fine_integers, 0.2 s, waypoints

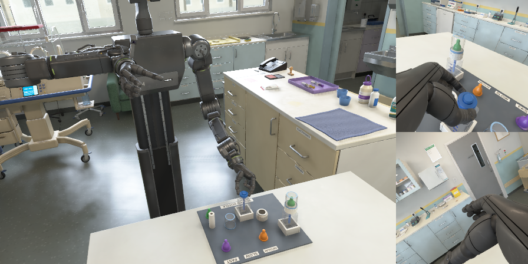R 527 -91 593, 70 65 -29, 70 -71 7, 81, tips 13 -10 103, 18 89 104, 3 90 105, -11 90 102, -24 88 86. L 509 205 111, 60 -49 -64, -62 -79 2, 18, tips 13 -17 104, 13 -57 105, 5 -38 53, -9 -36 47, -18 -35 43. Base. Camera 1230 -202 780, -85 28 -44, 35 93 -7
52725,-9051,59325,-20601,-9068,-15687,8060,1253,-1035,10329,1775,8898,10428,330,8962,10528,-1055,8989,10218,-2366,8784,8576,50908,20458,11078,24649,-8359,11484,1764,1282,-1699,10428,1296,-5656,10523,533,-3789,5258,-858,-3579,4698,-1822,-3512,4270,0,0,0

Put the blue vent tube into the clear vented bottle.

52751,-9019,59317,-20599,-9076,-15700,8060,1252,-1034,10329,1776,8898,10428,330,8961,10528,-1056,8989,10218,-2366,8784,8576,50899,20483,10917,24665,-8353,11465,1895,1283,-1550,10430,1313,-5808,10525,534,-3741,5291,-869,-3524,4694,-1787,-3513,4260,-18,-7,0
